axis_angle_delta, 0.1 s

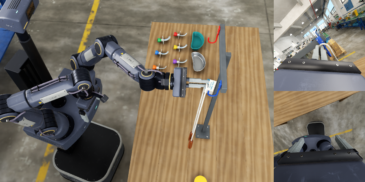R 316 -114 1287, 0 0 -100, 0 -100 0, 110. L 755 48 1481, 97 21 9, 21 -70 -68, 5. Camera 793 -601 2384, -25 49 -84, 92 38 -5

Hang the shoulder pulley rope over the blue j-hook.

right position: 0.0 0.0 0.0
left position: 0.7 0.2 0.1; rotation: -0.14 -0.68 -0.72 0.1; gripper: 0.0
